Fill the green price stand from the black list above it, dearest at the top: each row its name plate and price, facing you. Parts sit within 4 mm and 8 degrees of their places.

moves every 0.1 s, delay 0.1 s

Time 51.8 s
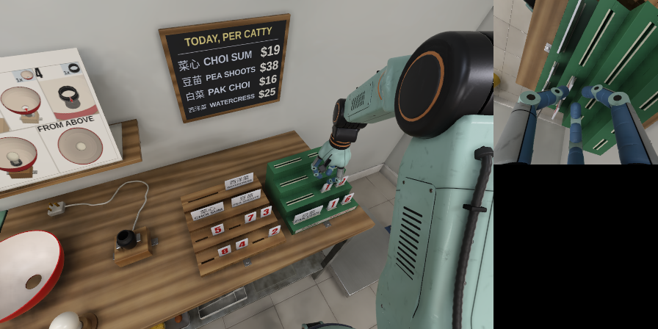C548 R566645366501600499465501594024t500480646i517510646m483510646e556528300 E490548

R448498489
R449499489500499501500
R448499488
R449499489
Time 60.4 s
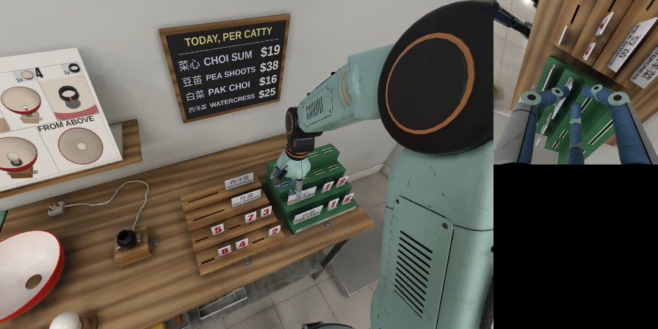C548 R530641351499600499465500594023t500480646i517510646m483510646e544521288 E490548

R448508480500499500500
R448509480
R449508481500499500500
R448508481
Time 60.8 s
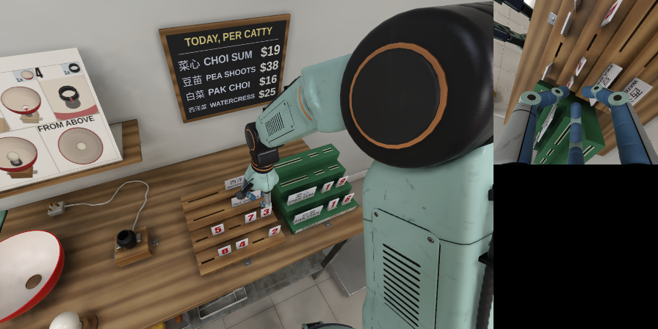C548 R507644342499600500464500593023t500480646i517510646m483510646e536521287 E490548

R449508481500499500500
R450509481
R453513482500500500500
R460515485500500500500
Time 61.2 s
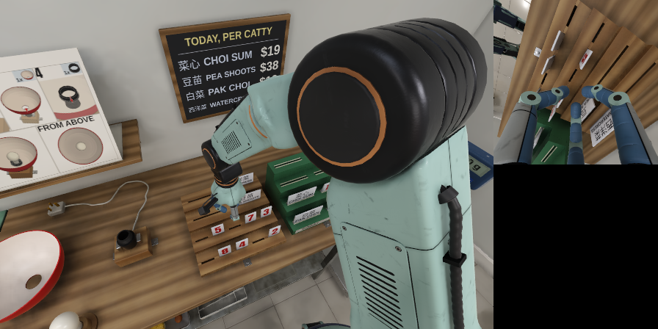C548 R485648334500600500463500593023t500480646i517510646m483510646e525524286 E490548

R476516491
R489515496
R497511499
R500506499
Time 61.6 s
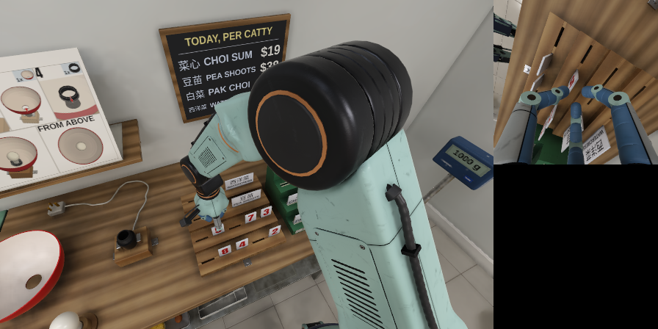C548 R476655330501600500463500593023t500480646i517510646m483510646e517528288 E490548

R500503500
R500501500
hold
hold
